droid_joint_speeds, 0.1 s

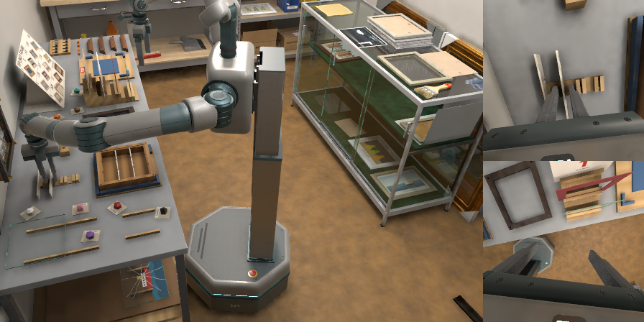R joints -22 134 23 119 124 -67 39, 482 -361 254, 0 0 -100, 0 -100 0, 128. L joints 94 32 -110 69 99 -75 -35, 739 283 29, 0 0 -100, -94 -35 0, 26. Torso joints 723. Base. Camera -65 1553 1190, 3 -78 -63, -100 -5 2

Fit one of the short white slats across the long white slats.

[0.00, 0.00, 0.00, 0.00, 0.00, 0.00, 0.00, 0.00, 0.00, 0.00, 0.00, -0.01, 0.00, -0.01, -0.01, 0.80, 0.000, 0.000, 0.000, 0.00]
